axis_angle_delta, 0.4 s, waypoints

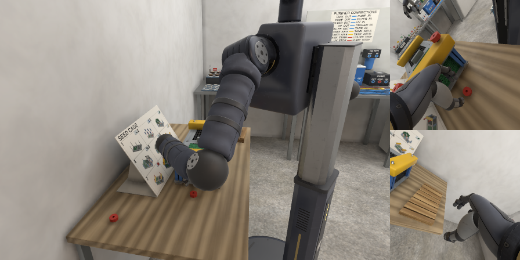R 359 -470 238, 28 8 -96, 91 29 29, 75, tips 14 2 125, 24 91 126, 7 92 125, -9 40 66, -21 39 59. L 271 253 85, 0 0 -100, -1 100 0, 50, tips 15 -14 124, 23 -79 125, 7 -79 125, -10 -40 66, -21 -39 60. Base. Camera -290 829 647, 63 -67 -40, -74 -67 -3

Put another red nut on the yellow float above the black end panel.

right position: 0.0 -0.1 -0.1; rotation: 0.98 0.21 -0.06 0.1; gripper: 7.5; thumb: 0.0 0.0 0.0; index: 0.0 0.0 0.0; middle: 0.0 0.0 0.0; ring: 0.0 0.0 0.0; little: 0.0 0.0 0.0
left position: 0.1 -0.1 -3.8; rotation: 0.97 -0.22 0.06 0.4; gripper: 5.0; thumb: 0.1 0.1 0.0; index: 0.0 0.0 0.0; middle: 0.0 -0.1 0.0; ring: 0.0 0.0 -0.1; little: 0.0 0.0 -0.1
